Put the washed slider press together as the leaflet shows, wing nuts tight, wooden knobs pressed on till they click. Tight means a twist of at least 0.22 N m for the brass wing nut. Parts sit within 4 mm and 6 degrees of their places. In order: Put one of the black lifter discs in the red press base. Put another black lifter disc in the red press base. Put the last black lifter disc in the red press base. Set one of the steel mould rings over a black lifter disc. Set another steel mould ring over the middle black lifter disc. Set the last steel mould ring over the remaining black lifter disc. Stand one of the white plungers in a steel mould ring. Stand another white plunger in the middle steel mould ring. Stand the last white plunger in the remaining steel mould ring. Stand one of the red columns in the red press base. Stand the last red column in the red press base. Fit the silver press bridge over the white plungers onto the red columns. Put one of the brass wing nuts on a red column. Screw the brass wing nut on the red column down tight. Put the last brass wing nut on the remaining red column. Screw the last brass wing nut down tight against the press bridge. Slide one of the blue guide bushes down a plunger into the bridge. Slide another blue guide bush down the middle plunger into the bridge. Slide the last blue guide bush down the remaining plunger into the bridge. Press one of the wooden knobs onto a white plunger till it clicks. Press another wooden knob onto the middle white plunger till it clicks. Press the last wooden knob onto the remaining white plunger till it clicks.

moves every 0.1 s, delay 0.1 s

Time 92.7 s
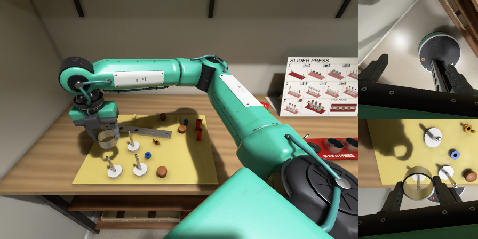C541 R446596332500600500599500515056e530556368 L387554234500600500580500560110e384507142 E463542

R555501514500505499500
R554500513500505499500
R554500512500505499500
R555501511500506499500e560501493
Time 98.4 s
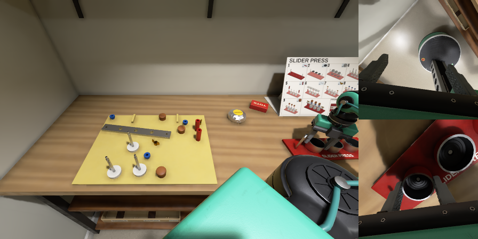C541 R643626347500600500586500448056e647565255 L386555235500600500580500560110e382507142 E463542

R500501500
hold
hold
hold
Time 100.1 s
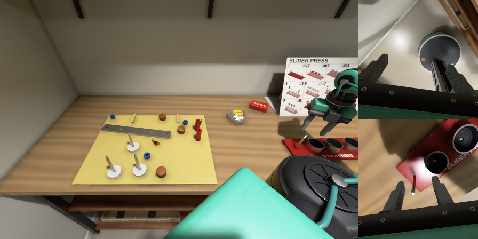C541 R629607351500600500587500452044e647562261 L386555235500600500580500561110e382507142 E463542

R448490508500495500500e500497531
R446494507500494501500e500500532
R445495506500494501500
R445496504500493501500
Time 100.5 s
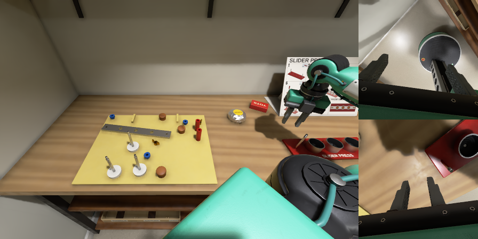C541 R606601355501600500591500459033e648560274 L386555235500600500580500560110e383507142 E463542

R445496502500493501500
R446495501500493501500e493501542
R446495499500492501500e490504545
R446495497500492500500
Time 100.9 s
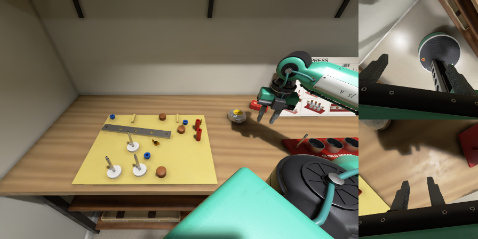C541 R582600356500600500595500468033e646559291 L386555235500600500580500560110e383507142 E463542

R446496496500493500500
R445496494500492501500
R445495492500492501500
R446495491500492501500
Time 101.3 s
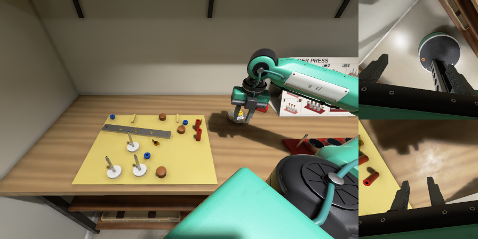C541 R558598355500600500598500480033e638559313 L386555235500600500580500560110e383507142 E463542

R447495490500492501500
R447496488500492500500
R447497486500492500500
R447498484500492501500
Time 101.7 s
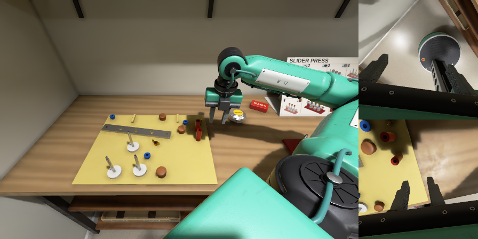C541 R534597351501600500600500492033e623560336 L386555235500600500580500560110e383507142 E463542

R448498483500493501500e449499542 Le500500500
R449499481500493500500
R449500480500493500500
R449501479499493501500
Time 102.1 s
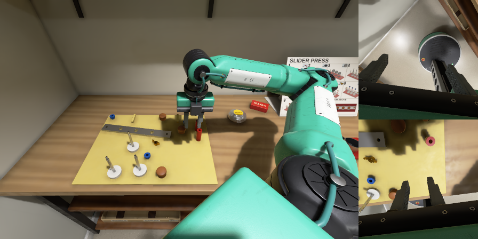C541 R511596344501600501600499503033e600560355 L386555234500600500580500560110e383507142 E463542

R450502478499494501500
R452503476500494501500e439497519
R453504475500494501500
R454504475500495501500
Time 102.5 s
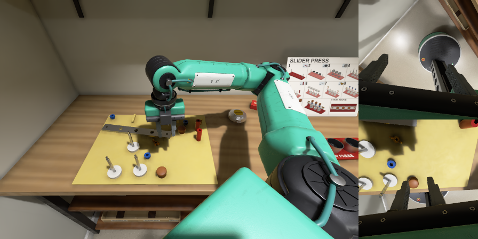C541 R489598335501600500599499513033e573561367 L387555234500600500580500560110e384507141 E463542

R458506475500496500500
R465508479500497501500
R474509484500498501500
R485509489
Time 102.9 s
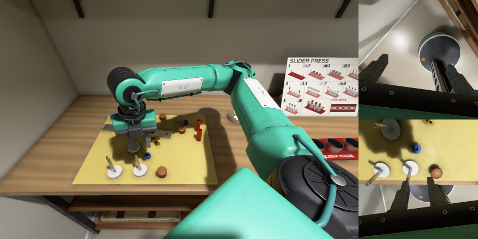C541 R470600325501600500598499519033e549562370 L387555234500600500580500560110e384507141 E463542

R493507494500499501500
R497504497
R500501499
hold
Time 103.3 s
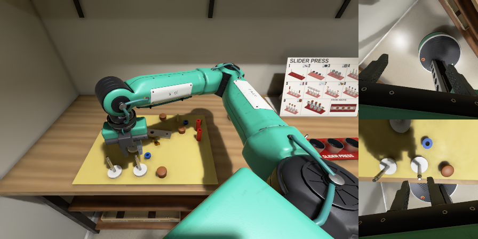C541 R465604322500600500598500521033e542563370 L387555234500600500580500560110e384507141 E463542

hold
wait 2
R503499500
hold
hold
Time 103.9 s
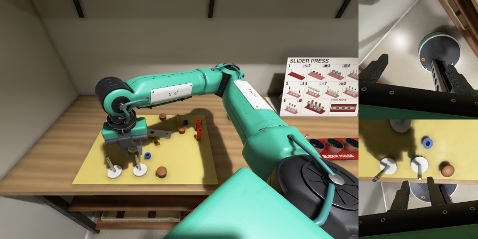C541 R465604322500600500598500521033e543563370 L387555234500600500580500560110e384507141 E463542

hold
R502505501
R504512502
R503522502
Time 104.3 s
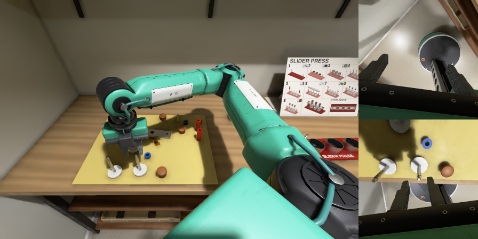C541 R466605322500600500598500521033e543564370 L387555234500600500580500560110e384507141 E463542

R502530501
R501529499
R501522499500500500500
R501514499e502505500
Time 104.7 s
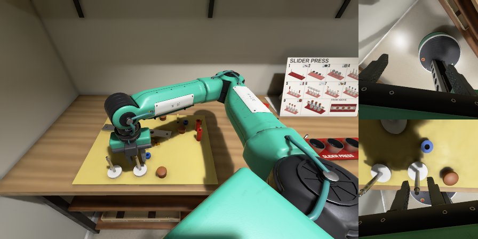C541 R466616323500600500598500521033e545570369 L387555234500600500580500560110e384507141 E463542

R501507500
R501502500
hold
hold
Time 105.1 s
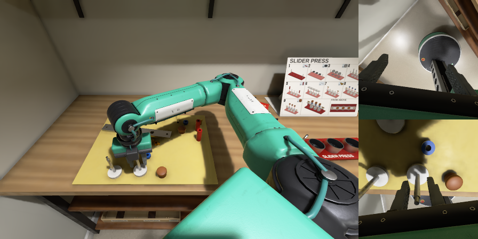C541 R466621323500600500598500521033e545572369 L387555234500600500580500560110e384507141 E463542

R501499500500500500466
hold
hold
R501500499
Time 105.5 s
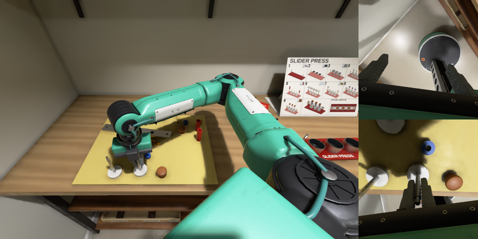C541 R466621323500600500598500521010e545572369 L387555234500600500580500560110e384507141 E463542

hold
hold
hold
R502493500
R504486501
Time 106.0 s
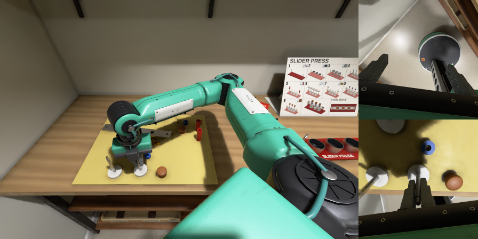C541 R466620323500600500598500521009e545572369 L387555234500600500580500560110e384507141 E463542

R512478506500501500500
R523472510500502500500
R535474516500503500500
R544481520500504500500
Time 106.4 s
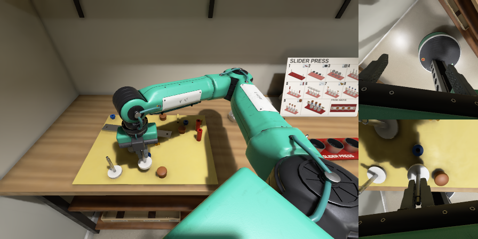C541 R473610326500600500598500519009e552567370 L387555234500600500580500560110e384507141 E463542

R549487521500505500500
R550489521500506500500
R549489520500507499500e560492482 Le500499501
R549489519500507499500e559490478
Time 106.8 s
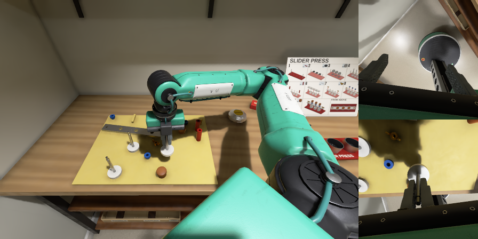C541 R494605335499600500599501511009e577565366 L387555234500600500580500560110e383507141 E463542

R550490517500507499500
R550490517500507500500
R551490516500507500500
R551490515500508499500
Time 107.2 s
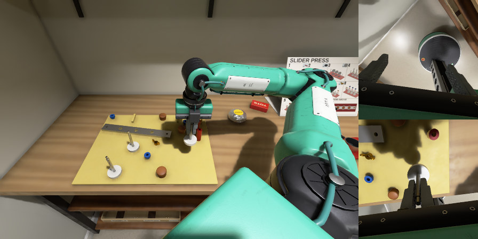C541 R515600343499600500600501500009e603561353 L386554234500600500580500560110e383507141 E463542

R551491514501508499500
R551492513501508499500
R552492512500509499500
R552493512500509500500
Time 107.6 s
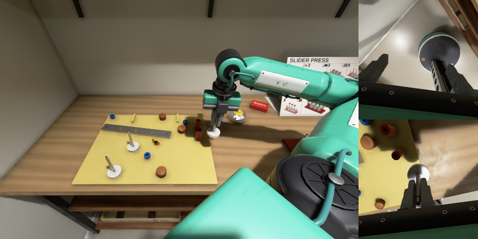C541 R538597349500600500599500488009e625560334 L386554234500600500580500560110e383507142 E463542

R553494510500509500500
R553494509500509499500e526501453 Le500498501
R553495508501509499500e521503455
R552496507501510500500e518502455
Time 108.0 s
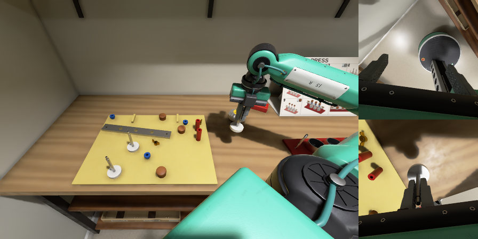C541 R561595354500600500597500474009e638560313 L386555235500600500580500560110e383507142 E463542

R553497505500510500500e514496456
R553497505500509499500e512488457
R553497504500509499500e509481458
R553497503500509499500e506483462
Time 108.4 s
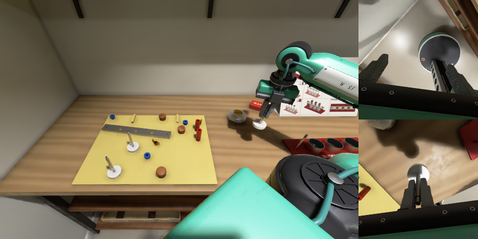C541 R584594357500600500592500460009e645558293 L386555235500600500580500560110e383507142 E463542

R554496501501509499500e504488464
R554497500501509500500e502495470
R554497499500509500500e502500473
R554497499500509499500
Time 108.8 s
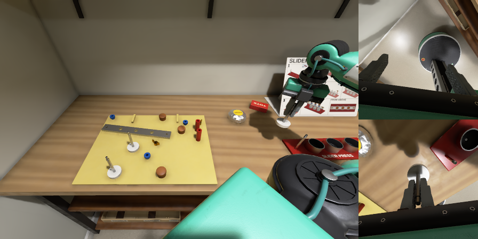C541 R608593357499600500585501448009e647553277 L386555235500600500580500560110e383507142 E463542

R553498498500508499500
R553499496500508499500
R553502495500508500500e500503485
R552506495500507500500
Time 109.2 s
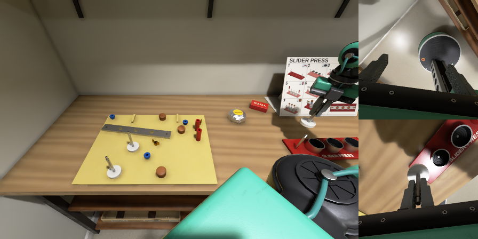C541 R632592356500600500578500438009e647552268 L386555235500600500580500560110e383507142 E463542

R552511494500507499500
R551512493500507499500
R550512492500506499500e500506494
R549512491500505499500
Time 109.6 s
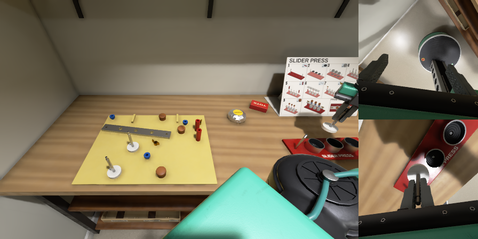C541 R654597354499600499571500430009e647553263 L386555235500600500580500560110e383507142 E463542

R546512492501505499500
R541511492501504499500
R534510493500503500500
R527510494500503500500
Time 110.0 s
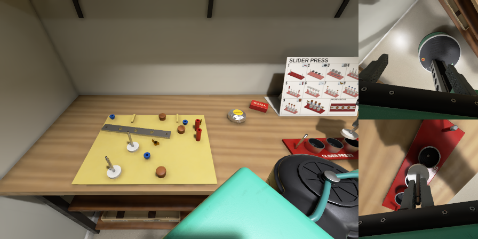C541 R674603350500600500566500425009e647555262 L386555235500600500580500560110e383507142 E463542

R519509496
R512508497e501506503
R506506498500500499500
R503503498
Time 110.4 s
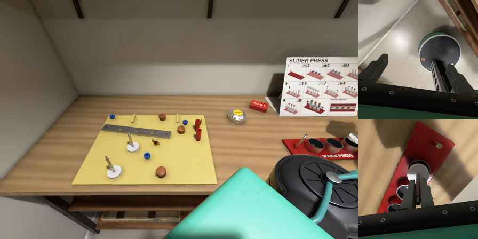C541 R682608348500600500565500424009e647557263 L386555235500600500580500560110e383507142 E463542

hold
hold
R499499500
hold
hold
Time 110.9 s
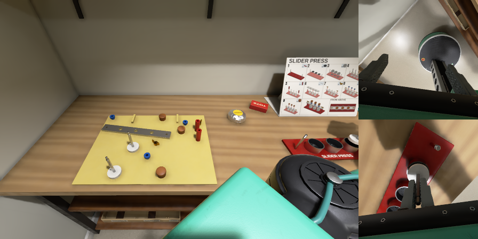C541 R682608348500600500564500424009e647557263 L386555235500600500580500560110e383507142 E463542

hold
hold
hold
R498498498
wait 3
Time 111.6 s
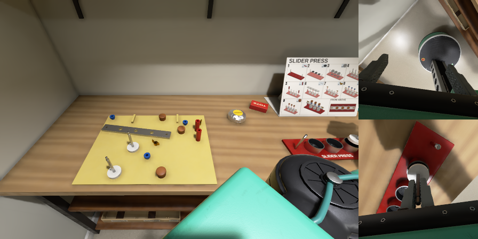C541 R682608348500600500564500424009e647557263 L386555235500600500580500560110e383507142 E463542

R499502500
R498504499
R499504499
R500504499
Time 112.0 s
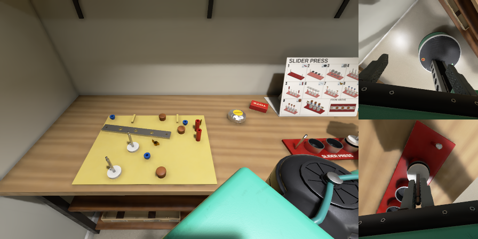C541 R682610348500600500564500424009e647558263 L386555235500600500580500560110e383507142 E463542

R499503499
R499503499
R499504499
R500504499
